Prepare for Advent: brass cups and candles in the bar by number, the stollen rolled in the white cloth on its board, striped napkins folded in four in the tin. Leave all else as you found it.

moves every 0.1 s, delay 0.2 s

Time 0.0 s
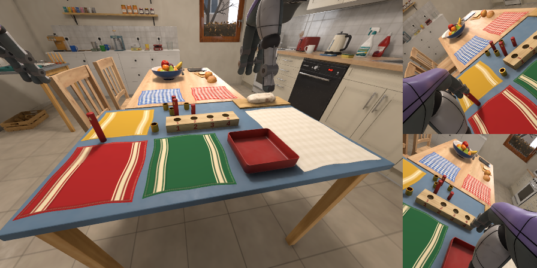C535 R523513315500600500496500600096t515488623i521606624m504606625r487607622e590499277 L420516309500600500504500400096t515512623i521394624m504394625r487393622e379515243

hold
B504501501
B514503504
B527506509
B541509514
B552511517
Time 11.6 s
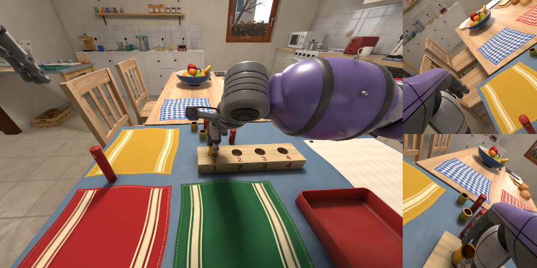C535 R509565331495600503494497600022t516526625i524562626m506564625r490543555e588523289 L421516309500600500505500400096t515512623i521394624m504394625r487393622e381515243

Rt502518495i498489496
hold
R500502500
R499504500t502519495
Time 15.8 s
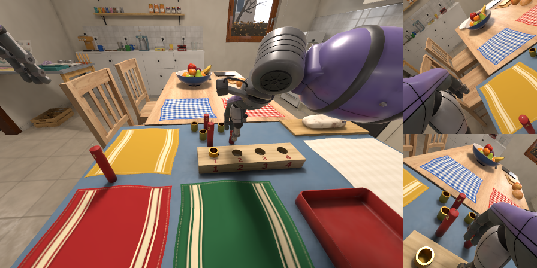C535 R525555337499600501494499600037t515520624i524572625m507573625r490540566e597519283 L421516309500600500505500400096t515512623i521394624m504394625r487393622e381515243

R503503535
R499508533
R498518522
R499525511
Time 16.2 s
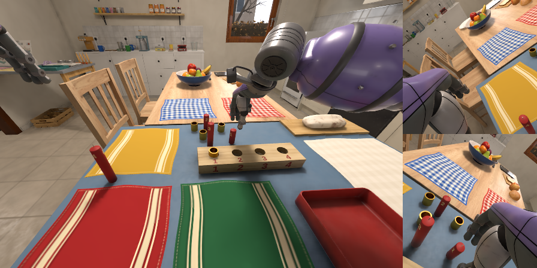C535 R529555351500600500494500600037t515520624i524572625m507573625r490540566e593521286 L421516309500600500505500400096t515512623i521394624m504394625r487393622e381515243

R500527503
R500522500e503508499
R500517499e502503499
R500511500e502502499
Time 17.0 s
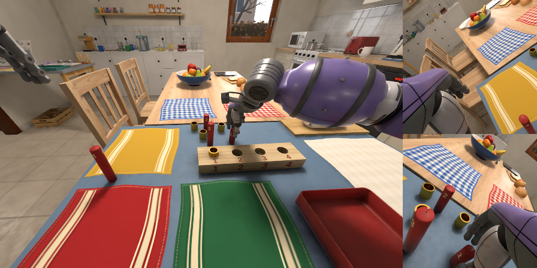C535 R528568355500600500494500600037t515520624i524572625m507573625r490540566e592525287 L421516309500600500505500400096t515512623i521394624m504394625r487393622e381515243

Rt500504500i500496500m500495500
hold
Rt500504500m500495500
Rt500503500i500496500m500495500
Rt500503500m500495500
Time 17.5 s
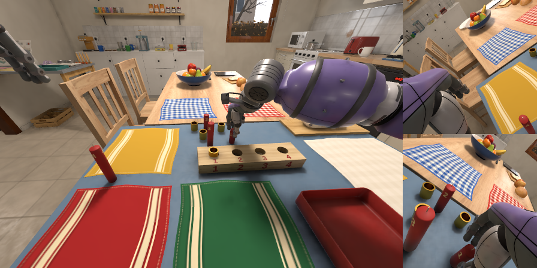C535 R528568355500600500494500600030t515524624i524569625m507569625r490540566e592525287 L421515309500600500505500400096t515512623i521394624m504394625r487393622e381515243

Rt500503500i500496500m500495500
Rt500504500i500496500m500495500
Rt500504500i500496500m500495500
Rt500504500i500496500m500495500
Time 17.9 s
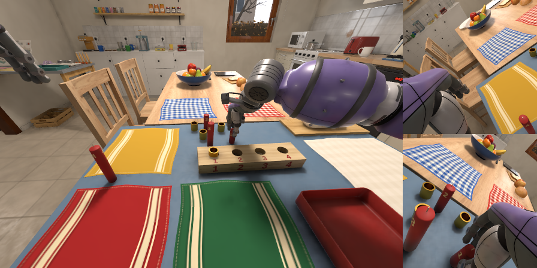C535 R528568355500600500494500600022t515527624i524565625m507563625r490540566e592525287 L421516309500600500505500400096t515512623i521394624m504394625r487393622e381515243

Rt500499500i500496500m500500499
Ri500496500m500500499
Ri500496500
Ri500496500
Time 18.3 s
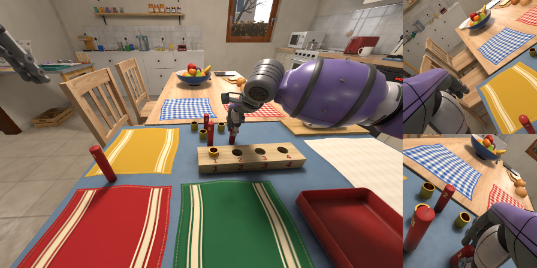C535 R528568355500600500494500600018t515527625i524560625m507561625r490540566e592525287 L421516309500600500505500400096t515512623i521394624m504394625r487393622e381515243

Rt500506499i499499500m499498500
Rt501511498i499499499m499496499r500500497
Rt501509498m500497499
Ri499497498r500500497
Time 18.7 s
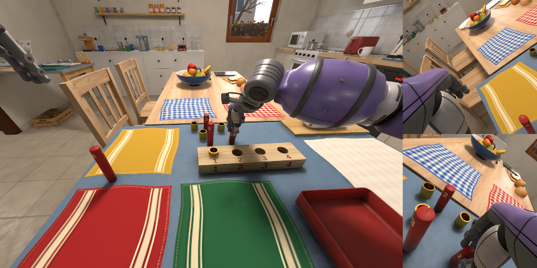C535 R528568355500600500494500600016t515528624i524558626m506560625r490540565e592525287 L421516309500600500505500400096t515512623i521394624m504394625r487393622e381515243

Rt501508498i499495498m500496498r500500497
Rt500509498m500495498
Rr500500497
Rr500501497
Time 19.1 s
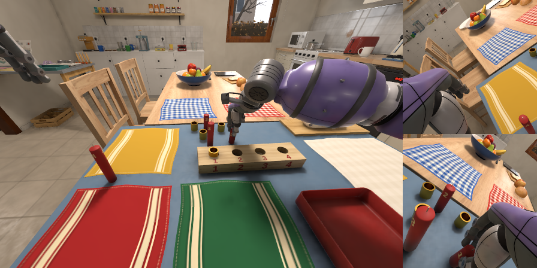C535 R528568355500600500494500600015t515529624i524559625m506560625r490540561e592525287 L421516309500600500505500400096t515512623i521394624m504394625r487393622e381515243

R500497500
R500492500
R500485500t501509498r500501498
R500479500
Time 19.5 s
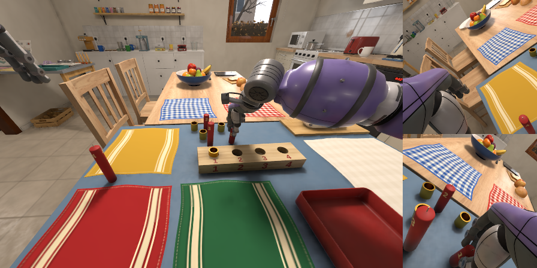C535 R528567355500600500494500600015t515529624i524559625m507560625r490541558e592525287 L421516309500600500505500400096t515512623i521394624m504394625r487393622e381515243

R499474498
R498470495
R496472486
R494481475
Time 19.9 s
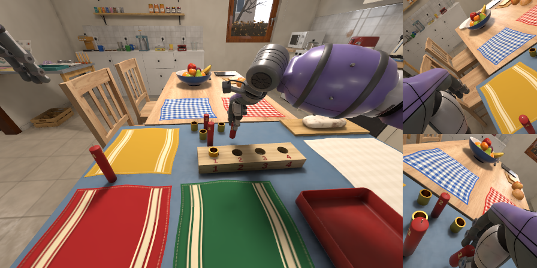C535 R528558355500600500494500600015t515529624i524559625m507560625r490542556e592520287 L421516309500600500505500400096t515512623i521394624m504394625r487393622e381515243

R492491468
R491496466
R488498467t501510497m499495497r500501499
R483499469t501512497i499495498m499494497
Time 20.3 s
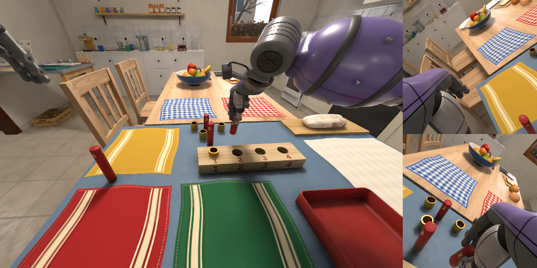C535 R526552344500600501494499600015t515529624i524559625m507560625r490542556e594518285 L421516309500600500505500400096t515512623i521394624m504394625r487393622e381515243

R477500475t501513496i499494498m499493497r500501500
R473501483t500508498i499496499m500496498
R473501491e480492511
R475502494
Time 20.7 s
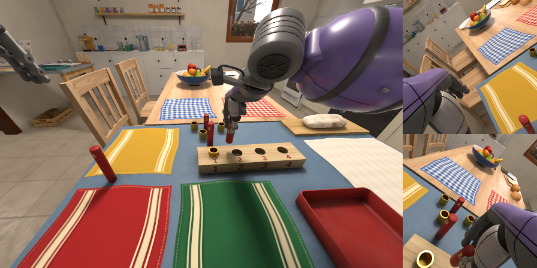C535 R518551333500600501494499600014t515530624i524559625m506560625r490543556e591516286 L421516309500600500505500400096t515512623i521394624m504394625r487393622e381515243

R483504497
R492507498
R497506500
hold
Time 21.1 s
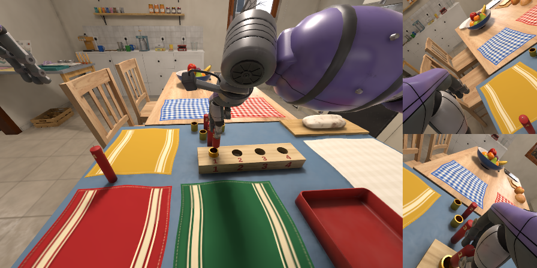C535 R510553330500600500494500600015t515530624i523559625m506560625r490543556e585515290 L421516309500600500505500400096t515512623i521394624m504394625r487393622e381515243

R499501500
hold
hold
R501502500499500500500
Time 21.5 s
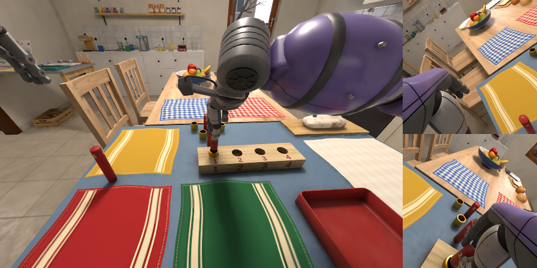C535 R509554330500600500494500600015t515530624i523559625m506560625r490543556e585515290 L421516309500600500505500400096t515512623i521394624m504394625r487393622e381515243

R500503500498500501500
R500503500
R500503500
R500503500499500500500
R500504500
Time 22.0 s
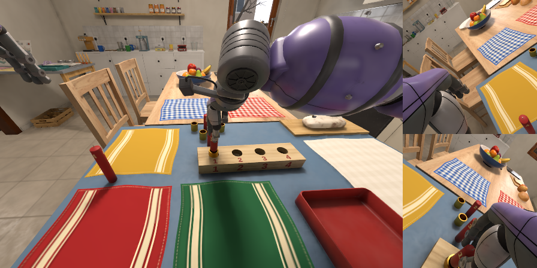C535 R509555330499600498494502600015t515530624i523559625m506560625r490543556e585516290 L421516309500600500505500400096t515512623i521394624m504394625r487393622e381515243

R500505500
R500507500
R500508500
R500508500
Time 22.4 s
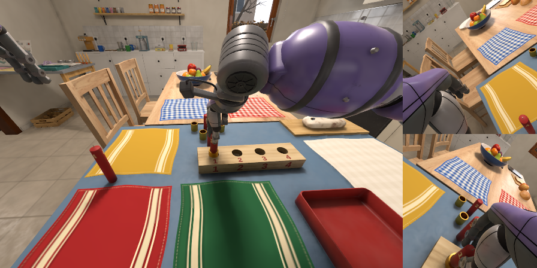C535 R509557330499600497494503600015t515530624i523559625m506560625r490543556e585517290 L421516309500600500505500400096t515512623i521394624m504394625r487393622e381515243

R500508500
R500507500
R500507500
R500505500
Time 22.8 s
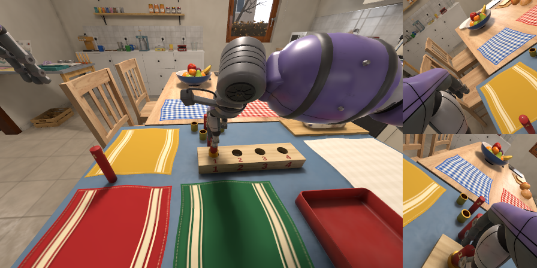C535 R509560330499600497494502600015t515530624i523559625m506560625r490543556e585519290 L421516309500600500505500400096t515512623i521394624m504394625r487393622e381515243

R500503500
hold
hold
Rt500504499i500498499m500498499
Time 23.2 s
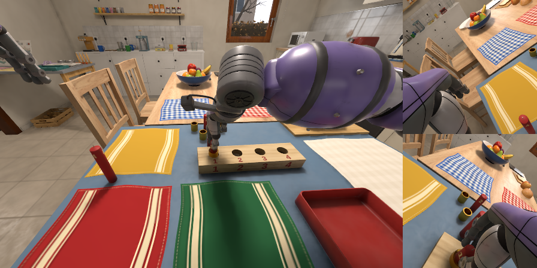C535 R509562330499600497494502600015t515530624i523559625m506560624r490543556e585520290 L421516309500600500505500400096t515512623i521394624m504394625r487393622e381515243

Rt500501500i500500501m500500501
Rt500499500i500501500m500501500
Rt500499500i500502500m500502500
Rt500498500i500503500m500502500
Rt500497500i500503500m500503500
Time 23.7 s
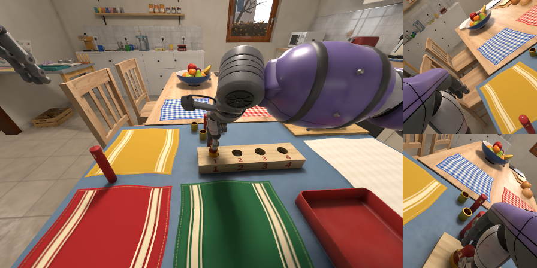C535 R509562330499600497494502600017t515528624i524560625m506561625r490543556e585520290 L421516309500600500505500400096t515512623i521394624m504394625r487393622e381515243

Rt500494500i500509500m500507500r500498504
Rt500496500r500497506
Rt500498500m500505500r500497507
Rr500499505
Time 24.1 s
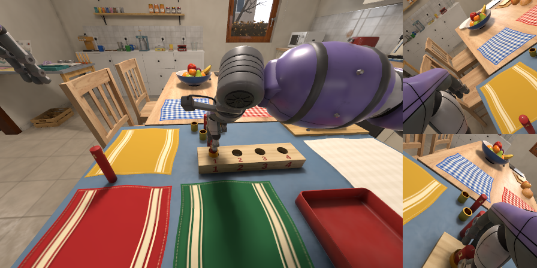C535 R509562330499600497494502600028t515524624i524566625m506567625r490542558e585520290 L421516309500600500505500400096t515512623i521394624m504394625r487393622e381515243

Rr500500504
hold
hold
R500494500t500495500i500506500m500506500
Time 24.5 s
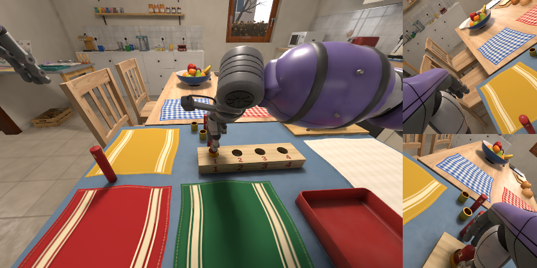C535 R509562330499600497494502600032t515523624i524570625m506570625r490540565e585520290 L421516309500600500505500400096t515512623i521394624m504394625r487393622e381515243

R500487500
R500478500
R502474501
R511475508501500500500
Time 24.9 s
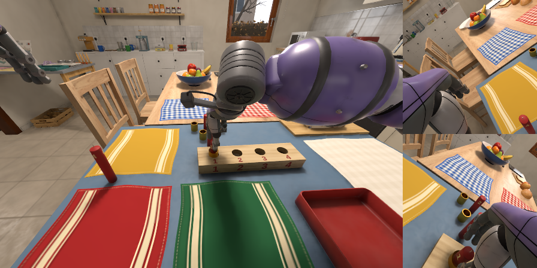C535 R509559330499600497494502600041t514519624i524575625m506575625r490540566e585518290 L421516309500600500505500400096t515512623i521394624m504394625r487393622e381515243

R522481516
R529488524501500499500
R529495530502500499500
R523501536
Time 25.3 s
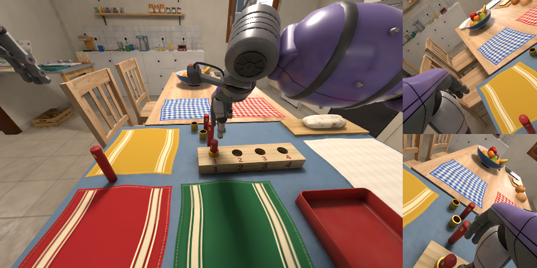C535 R515549335499600498494502600043t514518624i524576625m506576625r490540566e589515288 L421516309500600500505500400096t515512623i521394624m504394625r487393622e381515243

R514505540
R505508542
R499509543
R496509543e478502512
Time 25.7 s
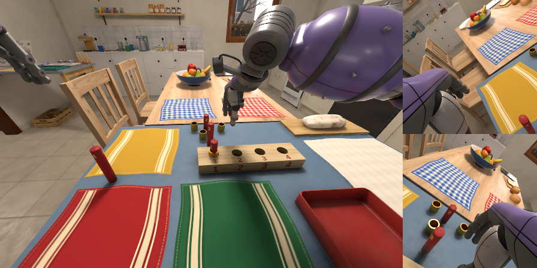C535 R523550350500600499494501600043t514518624i524576625m506576625r490540566e588518289 L421516309500600500505500400096t515512623i521394624m504394625r487393622e381515243

R496511543
R496516540
R496522535
R497530524
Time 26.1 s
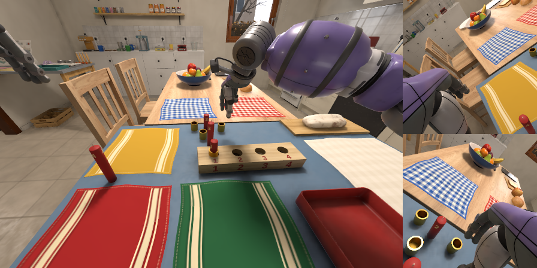C535 R522554367500600499494501600043t514518624i524576625m506576625r490540566e578519294 L421515309500600500505500400096t515512623i521394624m504394625r487393622e381515243

R498534514
R499532505
R499527501
R499519500
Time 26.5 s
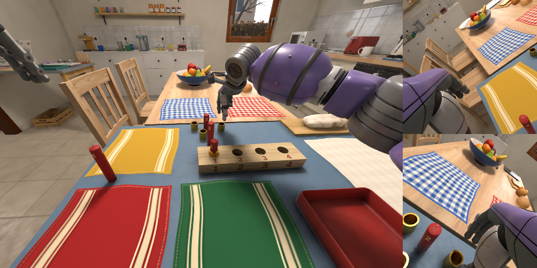C535 R521565376500600500494500600043t514518624i524576625m506576625r490540566e574525296 L421515309500600500505500400096t515512623i521394624m504394625r487393622e381515243

R500514500
R500507500
hold
hold
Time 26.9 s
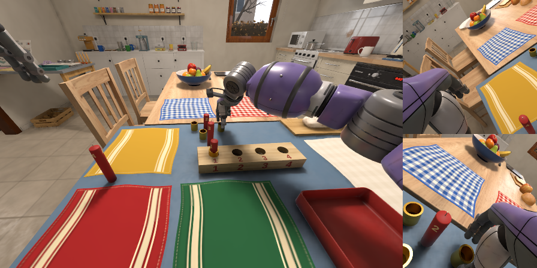C535 R521573376500600500494500600043t514518624i524576625m506576625r490540566e574528296 L421515309500600500505500400096t515512623i521394624m504394625r487393622e381515243

R500500500t501504500i500497500m500498500
Rt501506500i500495500m500496500
Ri500495500m500496500
Rt500504500i500495500m500496500
Rt500504500i500495500m500496500
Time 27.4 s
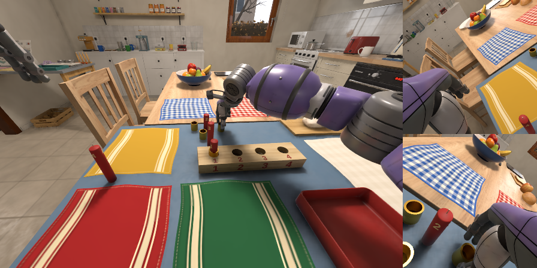C535 R521573376500600500494500600034t515523624i524572625m506573625r490540566e574528296 L421515309500600500505500400096t515512623i521394624m504394625r487393622e381515243

Ri500495500m500496500
Rt500504500i500495500m500496500
Rt500504500i500495500m500496500
Rt500499500i500499500m500496500
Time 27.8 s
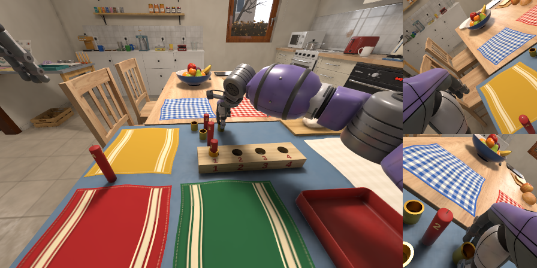C535 R521573376500600500494500600026t515526624i524566626m506568625r490540566e574528296 L421515309500600500505500400096t515512623i521394624m504394625r487393622e381515243

Rt500501499i500498499m500501500
Rt500507498i499496499m500499499
Rt501513497i499494499m500497499r500500497
Rt501514497i499493498m500495498
Rm500494498r500500497
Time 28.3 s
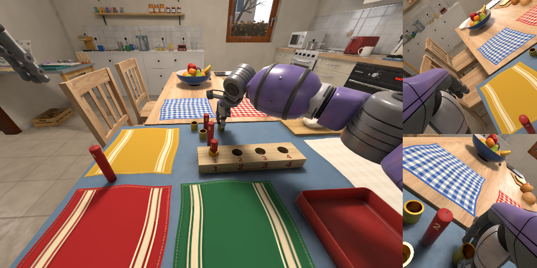C535 R521573376500600500494500600024t515527624i524565626m506567625r490540565e574528296 L421515309500600500505500400096t515512623i521394624m504394625r487393622e381515243

Ri499492498r500500497
hold
Rr500500497
R500499500
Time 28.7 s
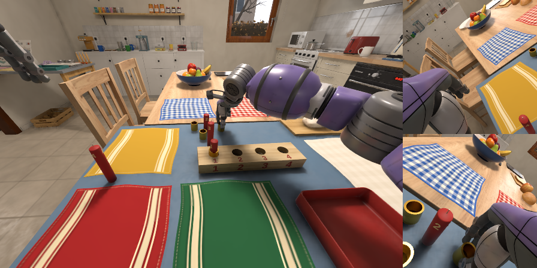C535 R521573376500600500494500600022t515528624i524564626m506566625r490540561e574528296 L421515309500600500505500400096t515512623i521394624m504394625r487393622e381515243

R500494500t502513497r500501497
R501488499
R502480498
R503476494r500501498
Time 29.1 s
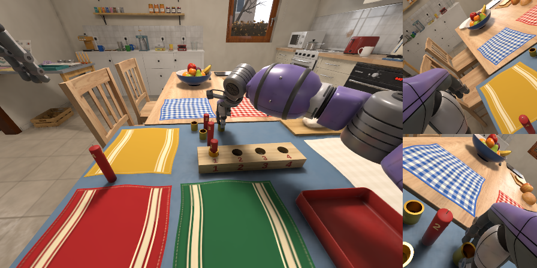C535 R521572376500600500494500600022t515528624i524564626m506566625r490541558e574527296 L421515309500600500505500400096t515512623i521394624m504394625r487393622e381515243

R506474485
R509476474
R512484466r500501500
R512492461t502514496
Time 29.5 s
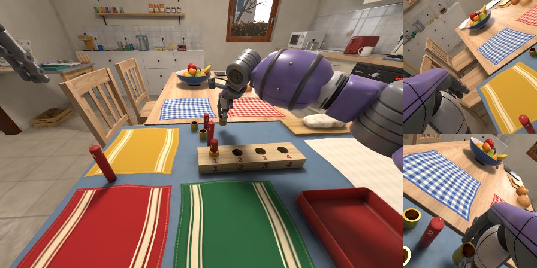C535 R523562372500600500494500600022t515528624i524564626m506566625r490542556e580523293 L421515309500600500505500400096t515512623i521394624m504394625r487393622e381515243

R512497459
R510498459i498492497
R506500459
R503501459
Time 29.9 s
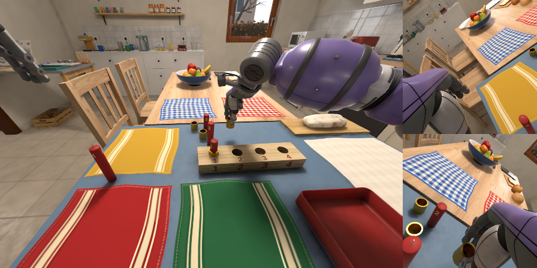C535 R527559356500600501494499600022t515528624i524565626m506566625r490543556e592522287 L421515309500600500505500400096t515512623i521394624m504394625r487393622e381515243

R500502460e516496487
R498502464
R497504470
R497507477
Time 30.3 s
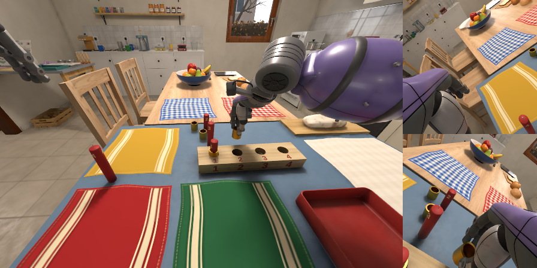C535 R529559340500600501494499600022t515528624i524565625m506566625r490543556e599521281 L421515309500600500505500400096t515512623i521394624m504394625r487393622e381514243

R498509487
R499509495
R500507499
hold
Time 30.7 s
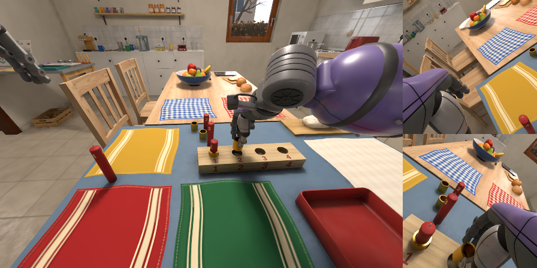C535 R528562332500600500494500600022t515528624i524565625m506566625r490543556e600522280 L421516309500600500505500400096t515512623i521394624m504394625r487393622e381515243

hold
hold
R500501499
R500502498
R501503498501500500500
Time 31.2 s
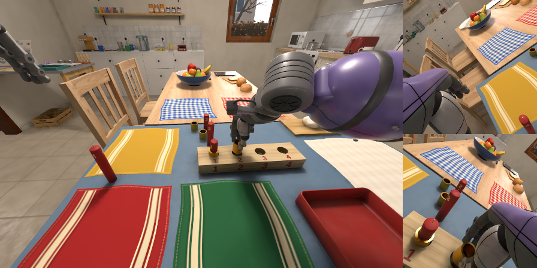C535 R528563332500600500494500600022t515528624i524565625m506566625r490543556e600523280 L421516309500600500505500400096t515512623i521394624m504394625r487393622e381515243

R501503499
R500503500
R500504500
R500506500
